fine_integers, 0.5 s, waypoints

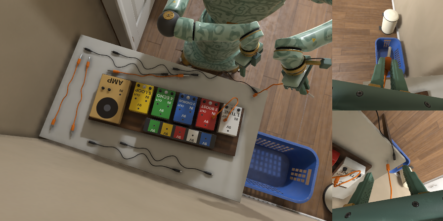R 472 57 971, 23 32 -92, -81 58 0, 58. L 577 216 1123, 28 65 -70, 92 -38 2, 12. Base. Camera 881 -228 1944, -17 -3 -98, -17 98 0
47245,5651,97079,-12675,24701,2577,5820,57741,21622,112338,-21289,-14350,-9036,1232,0,0,0

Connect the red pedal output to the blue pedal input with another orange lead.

49982,9543,91398,-11632,23714,3371,5820,57536,21729,109145,-21037,-14605,-8952,0,-8,-15,-6
